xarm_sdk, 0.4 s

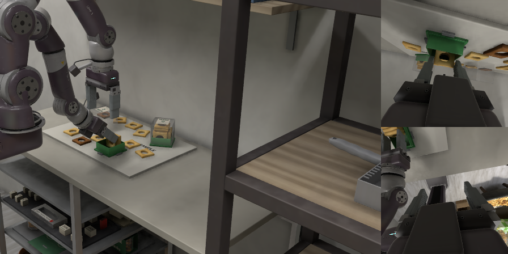R 334 -191 248, 0 0 -100, 0 -100 0, 94. L 483 -29 65, 74 -2 -68, 0 100 -3, 51. Base. Camera -572 -1322 796, 70 61 -38, 67 -74 5
right.set_servo_cartesian([333.6, -191.0, 248.5, -180.0, 0.1, 0.0])
right.set_gripper_position(850)
left.set_servo_cartesian([483.4, -29.3, 64.9, -177.1, 47.3, -177.8])
left.set_gripper_position(465)
base.move(0.0, 0.0, 0.0)

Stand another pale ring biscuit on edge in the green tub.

right.set_servo_cartesian([333.2, -191.0, 248.6, -180.0, 0.1, 0.0])
left.set_servo_cartesian([482.9, -29.1, 65.1, -177.1, 47.4, -177.8])
left.set_gripper_position(574)
base.move(-0.1, -0.2, 0.0)
